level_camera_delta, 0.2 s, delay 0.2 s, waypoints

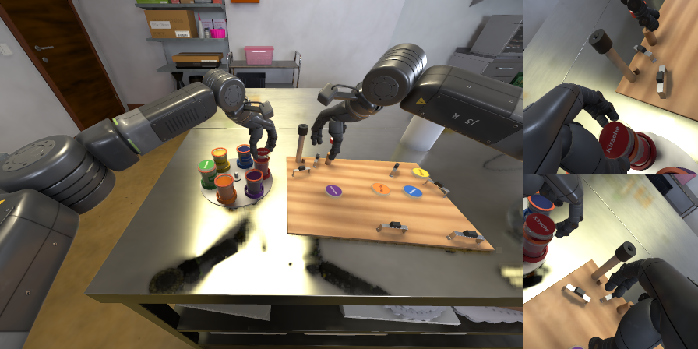R 169 267 425, 0 100 0, -26 0 97, 61, tips 15 9 124, 24 84 125, 6 85 125, -10 40 66, -21 39 59. L 2 310 475, 2 100 -2, -65 0 -76, 46, tips 15 -16 124, 24 -76 125, 6 -77 125, -11 -43 56, -22 -41 51. Base. Head 0 30. Camera 415, 0 65 76, 100 0 0

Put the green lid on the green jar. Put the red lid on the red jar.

R498500500500500500501t499500500i500500500m500500500r500500500l500500500 L498500500500500500486t501482497i498508499m500509498r500500500l501501501 B500500500 E500499
